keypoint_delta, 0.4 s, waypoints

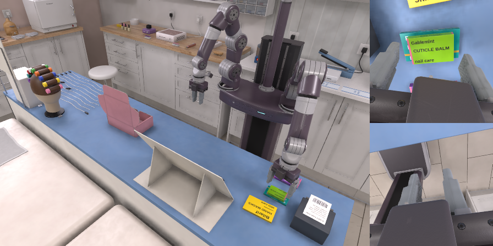R 84 677 1212, 1 100 1, -78 0 62, 34. L 412 799 693, -4 100 -3, -59 1 81, 89. Base. Camera 860, 1 57 82, 100 -2 0

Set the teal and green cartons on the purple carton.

R500500500 L496499497565500528451500487 B500500500
